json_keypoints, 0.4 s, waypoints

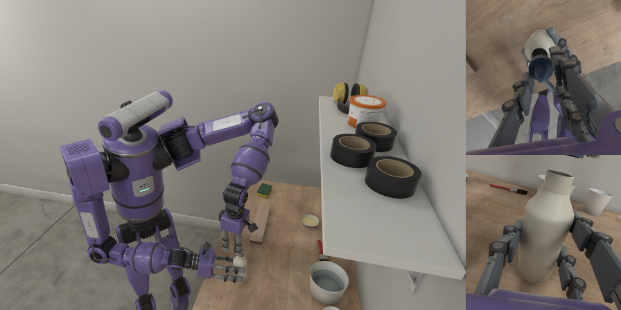R 426 238 68, 55 82 -14, 83 -56 0, 53. L 409 227 181, -1 0 -100, 54 -84 0, 29. Camera 1105 -213 1064, -74 45 -50, 52 85 0
{"right": {"points": [359.5, 139.3, 84.1, 395.7, 258.4, 67.6, 456.4, 217.3, 67.6]}, "left": {"points": [409.4, 227.5, 301.0, 422.2, 206.5, 181.0, 395.4, 248.0, 181.1]}}

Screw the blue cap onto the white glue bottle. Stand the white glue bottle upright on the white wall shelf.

{"right": {"points": [359.5, 139.3, 84.0, 399.2, 255.9, 67.7, 452.9, 219.6, 67.5]}, "left": {"points": [417.3, 231.3, 286.4, 431.0, 215.9, 166.5, 403.9, 245.9, 166.4]}}
